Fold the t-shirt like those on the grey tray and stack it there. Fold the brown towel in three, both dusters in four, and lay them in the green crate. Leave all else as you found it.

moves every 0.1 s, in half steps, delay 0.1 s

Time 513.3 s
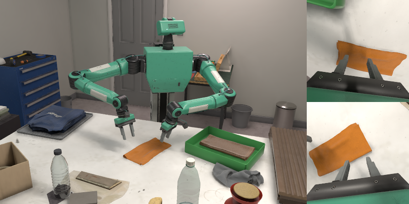C521 R470697621525595480421509440047e381628686 L519704626475595519441501419053e612646662

R529534550487480496503 L481518473505502510500
R530536547489480497500 L478520475505502510500
R532536541489482497500 L478522477505502510500
R533534537489484495500 L479522479504502507500
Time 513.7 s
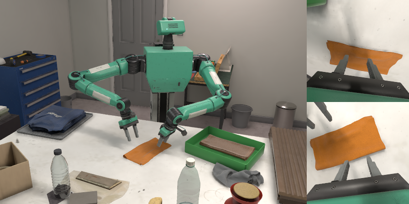C521 R476705631531592475431504428050e380632689 L514708620469592524440501420053e605650662

R531528530490486497500 L482520484504500507500
R525520522494488498500 L484514489502500507500
R518514516496492499500 L491512495501500504500
R510506509 L496506499
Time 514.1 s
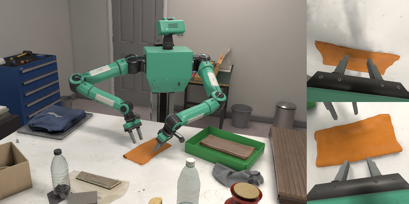C521 R482711636536589473438501421050e381635688 L510713616464589527439500421053e599652663

L499500502
hold
hold
hold
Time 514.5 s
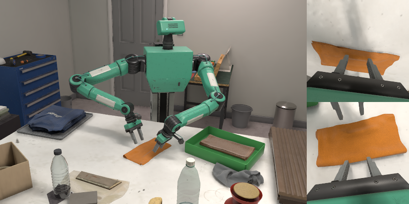C521 R483712637536589473439501421050e381636688 L509713616464589527439500421053e599652663

hold
L502498501
L502496501
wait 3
R505508497 L498510506
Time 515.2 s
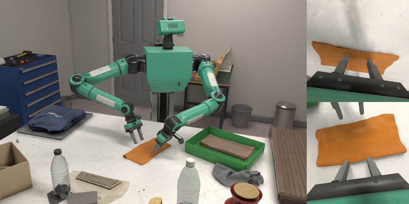C521 R483712637536589473439501421050e381635688 L509713616464589527439500421053e599652662

R509520492 L495520511
R511524491 L492524514
R511520493 L492520512
R507510498
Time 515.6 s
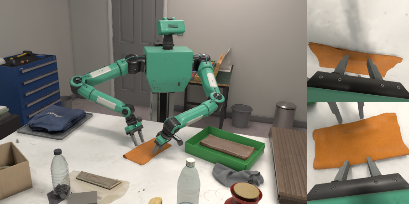C521 R484716635536589473439501421050e384639686 L508718618464589527439500421053e598655663

L501502504
hold
L501498502
hold
